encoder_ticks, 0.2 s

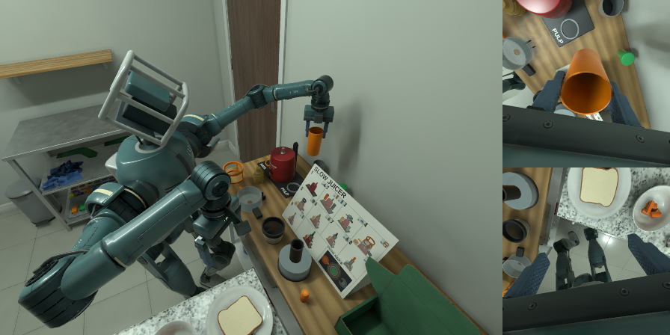R joints 130 47 -98 107 -58 103 -109, 379 -199 405, 0 0 -100, -17 -99 0, 110. L joints 113 57 -92 72 -83 110 -65, 498 417 366, 1 0 -100, 99 16 1, 57. Torso joints 417. Base. Camera 591 -490 939, -30 70 -65, 93 37 -4
3530,2588,932,3261,1392,3220,805,110,3338,2692,1003,2868,1100,3303,1314,57,417,0,0,2048

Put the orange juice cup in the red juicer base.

3530,2588,932,3262,1392,3219,805,110,3391,2775,976,3068,1170,3311,1453,52,418,0,0,2048
